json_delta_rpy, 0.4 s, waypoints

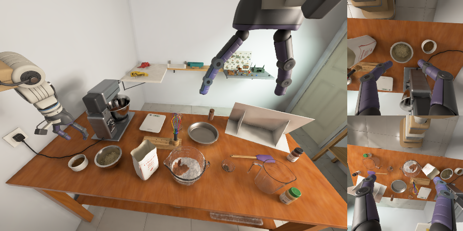R 334 -124 614, 0 0 -100, 0 100 0, 126, tips 0 -74 146, 0 74 147. L 468 435 310, 7 -3 -100, 0 100 -3, 57, tips 0 37 146, 0 -36 147. Base. Head 1 38. Camera 102 4 725, 79 2 -62, 3 -100 0

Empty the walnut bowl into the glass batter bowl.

{"right": {"position": {"x": 0.2, "y": 0.6, "z": -0.1}, "rotation": {"roll": -0.1, "pitch": 0.0, "yaw": 0.0}, "index": {"index_x": 0.0, "index_y": -0.1, "index_z": 0.0}}, "left": {"position": {"x": 18.5, "y": -19.3, "z": -74.5}, "rotation": {"roll": -2.1, "pitch": -18.6, "yaw": -20.9}, "grip": 0.38, "thumb": {"thumb_x": 0.0, "thumb_y": -4.0, "thumb_z": -0.5}, "index": {"index_x": 0.0, "index_y": 4.5, "index_z": -0.5}}, "base": {"forward": 0.1, "left": 0.0, "turn_left": 0.0}}
